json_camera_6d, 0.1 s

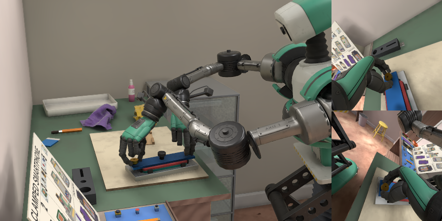R 73 128 1406, 3 95 30, 9 29 -95, 21, tips 16 28 125, 24 64 126, 6 65 126, -10 40 66, -22 39 60. L -99 152 1331, 3 95 30, 81 -20 55, 23, tips 15 -27 124, 24 -64 125, 6 -64 126, -10 -40 66, -21 -39 59. Base. Camera 599, 0 -96 -29
{"right": {"position": [0.073, 0.128, 1.406], "rotation": [0.995, -0.057, 0.080, 0.094, 0.292, -0.952], "gripper": 0.021, "thumb": [0.016, 0.028, 0.125], "index": [0.024, 0.064, 0.126], "middle": [0.006, 0.065, 0.126], "ring": [-0.010, 0.040, 0.066], "little": [-0.022, 0.039, 0.060]}, "left": {"position": [-0.099, 0.152, 1.331], "rotation": [-0.579, -0.233, 0.781, 0.815, -0.196, 0.545], "gripper": 0.023, "thumb": [0.015, -0.027, 0.124], "index": [0.024, -0.064, 0.125], "middle": [0.006, -0.064, 0.126], "ring": [-0.010, -0.040, 0.066], "little": [-0.021, -0.039, 0.059]}, "base": [0.000, 0.000, 0.000]}

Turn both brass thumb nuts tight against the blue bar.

{"right": {"position": [0.073, 0.128, 1.406], "rotation": [0.969, 0.050, -0.240, -0.244, 0.303, -0.921], "gripper": 0.005, "thumb": [0.016, 0.042, 0.121], "index": [0.023, 0.058, 0.123], "middle": [0.006, 0.061, 0.123], "ring": [-0.010, 0.040, 0.064], "little": [-0.021, 0.039, 0.058]}, "left": {"position": [-0.099, 0.152, 1.330], "rotation": [-0.274, -0.277, 0.921, 0.961, -0.107, 0.253], "gripper": 0.022, "thumb": [0.015, -0.028, 0.124], "index": [0.024, -0.063, 0.125], "middle": [0.006, -0.064, 0.126], "ring": [-0.010, -0.040, 0.066], "little": [-0.021, -0.040, 0.059]}, "base": [0.000, 0.000, 0.000]}
